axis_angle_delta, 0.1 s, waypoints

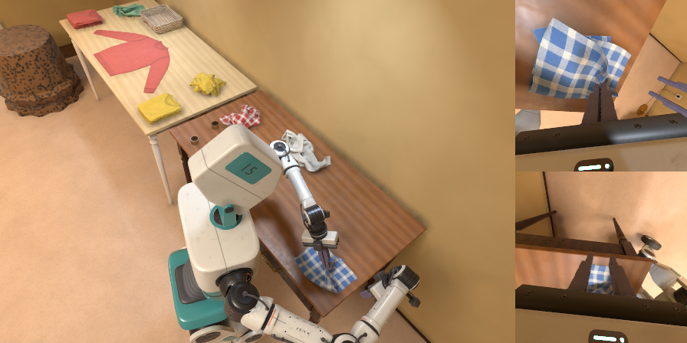R 538 -259 863, -8 22 -97, -95 -30 1, 34. L 438 -114 857, 19 -41 -89, 74 -54 40, 2. Base. Camera -40 -563 2118, 22 60 -77, 95 -31 3

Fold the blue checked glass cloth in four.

right position: -0.7 6.0 -1.8; rotation: 0.85 0.03 0.52 0.4; gripper: 3.1
left position: -0.2 0.2 0.1; rotation: -0.43 -0.69 -0.59 5.4; gripper: 0.1
base: 0.0 0.0 0.0
